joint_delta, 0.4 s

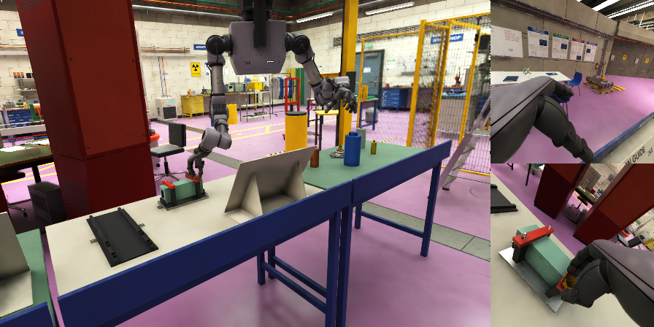R joints 0 1 77 -25 -105 136, 307 -367 128, 0 0 -100, -73 -68 1, 32, tips 14 23 125, 23 70 125, 5 71 125, -11 40 65, -27 38 59. L joints -18 30 132 29 -41 52, 459 262 427, 40 -63 -66, -92 -32 -24, 96, tips 15 12 123, 26 -105 124, 5 -106 125, -16 -106 122, -40 -102 103. Torso joints 764. Base. Camera 1669 -280 569, -95 11 -28, 12 99 -4

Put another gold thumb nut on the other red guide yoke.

R458487580435521375499t500499500i500501500m500500500r500500501l500500499 Lt500500500i500500500m500500500l500500500 B500500500
